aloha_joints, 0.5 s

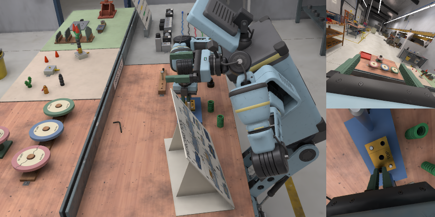R joints 114 24 -84 121 -92 95 -165, 376 -53 76, -1 0 -100, -99 15 1, 11. L joints 73 80 23 129 77 -76 -137, 412 410 512, 99 -11 -7, -10 -98 16, 110. Torso joints 374. Base. Camera 363 1425 1013, 7 -84 -54, -100 -4 -7
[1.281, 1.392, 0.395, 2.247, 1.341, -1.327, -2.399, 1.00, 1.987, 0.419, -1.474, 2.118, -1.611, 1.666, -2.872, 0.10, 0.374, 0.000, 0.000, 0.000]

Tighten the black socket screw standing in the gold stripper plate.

[1.288, 1.405, 0.389, 2.241, 1.348, -1.319, -2.397, 1.00, 2.000, 0.416, -1.477, 2.115, -1.600, 1.667, -1.971, 0.00, 0.372, 0.000, 0.000, 0.000]
